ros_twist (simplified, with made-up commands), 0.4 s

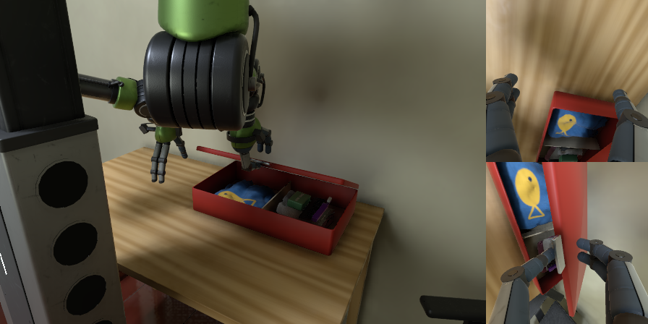R 369 -98 209, 68 8 -73, 72 8 69, 30, tips 0 -24 145, 12 23 147, -12 23 146. L 317 180 122, 7 1 -100, 94 32 7, 126, tips 0 80 143, 12 -79 143, -12 -80 143. Base. Camera -294 -544 527, 74 56 -39, 61 -79 2

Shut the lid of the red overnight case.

right_twist: {linear: {x: -0.022, y: -0.002, z: -0.061}, angular: {x: 0.00, y: 0.00, z: 0.00}}
right_gripper: {position: 0.029}
right_thumb: {thumb_x: 0.000, thumb_y: 0.000, thumb_z: 0.000}
right_index: {index_x: 0.000, index_y: 0.000, index_z: 0.000}
right_middle: {middle_x: 0.000, middle_y: 0.000, middle_z: 0.000}
left_twist: {linear: {x: 0.000, y: 0.000, z: 0.000}, angular: {x: 0.00, y: 0.00, z: 0.00}}
left_gripper: {position: 0.126}
left_thumb: {thumb_x: 0.000, thumb_y: 0.000, thumb_z: 0.000}
left_index: {index_x: 0.000, index_y: 0.000, index_z: 0.000}
left_middle: {middle_x: 0.000, middle_y: 0.000, middle_z: 0.000}
cmd_vel: {linear: {x: 0.000, y: 0.000}, angular: {z: 0.000}}
